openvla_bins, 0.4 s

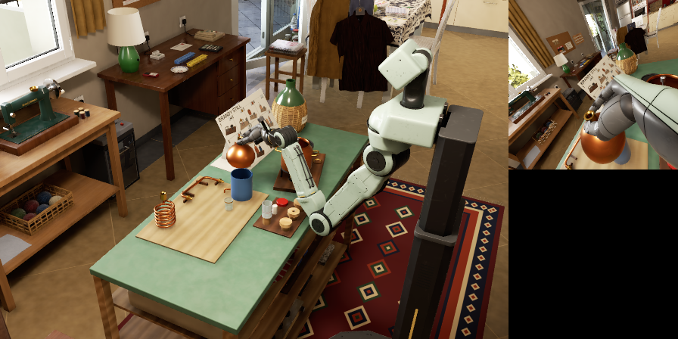R -49 -123 2103, -82 32 47, 28 -50 82, 10, tips 19 35 148, 21 74 150, 8 54 76, -14 51 67. Base. Camera 1314, 1 -85 -52

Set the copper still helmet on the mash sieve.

181 78 138 129 144 137 0 129 128 128 128 129 128 128 128 128 128 128 128 128 128 128
